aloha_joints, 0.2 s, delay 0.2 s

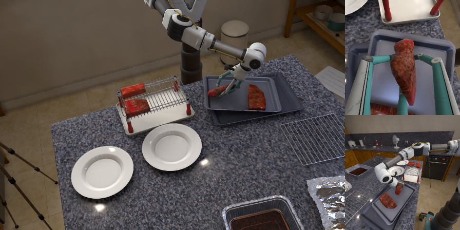R joints 88 -9 -109 55 -91 105 94, 502 49 52, -8 -54 -84, -87 45 -20, 15, tips 0 -14 198, 14 17 200, 4 -3 193. Torso joints 455. Base. Camera 1710 -300 1258, -68 6 -73, 16 98 -7
[1.536, -0.155, -1.898, 0.957, -1.596, 1.831, 1.634, 0.08, 0.000, -0.014, 0.198, 0.014, 0.017, 0.200, 0.004, -0.003, 0.193, 0.455, 0.000, 0.000, 0.000]

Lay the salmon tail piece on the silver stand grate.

[1.485, -0.111, -1.830, 0.809, -1.502, 1.835, 1.418, 0.00, 0.000, 0.001, 0.193, -0.005, -0.003, 0.191, 0.009, -0.005, 0.191, 0.456, 0.000, 0.000, 0.000]
